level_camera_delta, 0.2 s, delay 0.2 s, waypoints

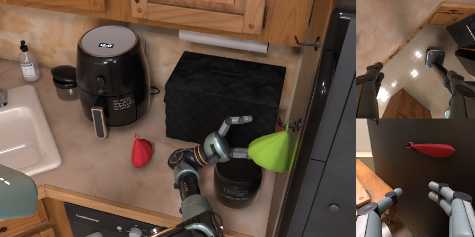R 204 751 839, 81 -59 -3, 53 75 -40, 54, tips 0 -36 145, 12 35 147, -12 35 146. L -776 437 209, 0 100 0, 88 0 47, 126, tips 0 75 145, 12 -74 147, -12 -74 147. Camera 1027, 0 64 76, 100 0 0

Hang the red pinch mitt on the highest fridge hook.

R499500500505497501501t500500500i500500500m500501500 L500500500500500500500
